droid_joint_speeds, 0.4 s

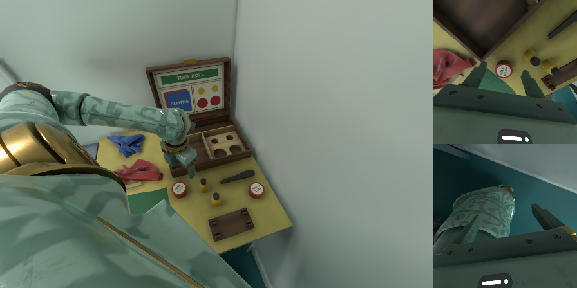R joints -23 -1 -8 98 18 -81 32, 186 -193 606, 0 0 -100, 0 -100 0, 110. L joints 10 80 -31 133 92 -94 82, 288 354 884, -1 1 -100, 8 -100 -1, 75. Torso joints 352. Base. Head 41 49. Camera 119 52 1386, 50 43 -75, 66 -75 0

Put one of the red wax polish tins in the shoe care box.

[0.00, 0.00, 0.00, 0.00, 0.00, 0.00, 0.00, 0.00, -0.32, 0.07, -0.15, 0.14, -0.53, 0.35, -0.12, 0.32, 0.000, 0.000, 0.000, 0.000, 0.00, 0.00]
